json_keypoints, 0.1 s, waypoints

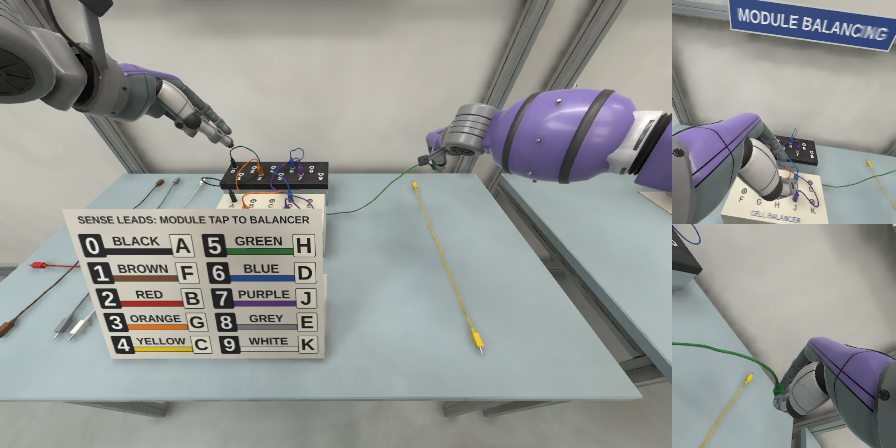R 685 -269 185, 26 -33 -91, 97 13 23, 1, tips 15 36 124, 16 58 125, 6 45 63, -10 43 55. L 508 181 351, 23 -60 -77, -93 -36 0, 16, tips 15 -25 125, 15 -68 125, 6 -43 74, -10 -40 66. Base. Head 0 46. Camera 145 0 515, 70 0 -72, 0 -100 0
{"right": {"points": [654.2, -228.5, 293.8, 674.9, -269.9, 182.6, 695.1, -267.2, 187.3], "thumb": [14.8, 35.7, 123.7], "index": [15.8, 58.5, 124.9], "middle": [6.5, 44.8, 62.7], "ring": [-9.9, 42.9, 55.4]}, "left": {"points": [480.6, 252.0, 443.5, 491.7, 174.1, 351.2, 524.9, 187.0, 351.2], "thumb": [14.8, -25.1, 124.6], "index": [15.2, -68.2, 125.2], "middle": [6.3, -43.3, 74.4], "ring": [-9.8, -40.3, 65.6]}, "base": [0.0, 0.0, 0.000], "head": [0.001, 0.799]}

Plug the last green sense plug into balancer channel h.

{"right": {"points": [633.6, -220.3, 363.0, 668.5, -227.9, 248.0, 687.0, -225.0, 255.1], "thumb": [16.8, 48.3, 119.4], "index": [17.8, 46.3, 120.6], "middle": [6.4, 45.0, 63.3], "ring": [-9.9, 42.1, 56.2]}, "left": {"points": [501.2, 230.3, 436.6, 507.7, 151.5, 344.6, 541.3, 162.3, 344.5], "thumb": [14.9, -25.4, 123.8], "index": [15.1, -68.3, 125.1], "middle": [6.2, -43.3, 74.4], "ring": [-9.8, -40.3, 65.7]}, "base": [-0.2, -0.2, 0.000]}
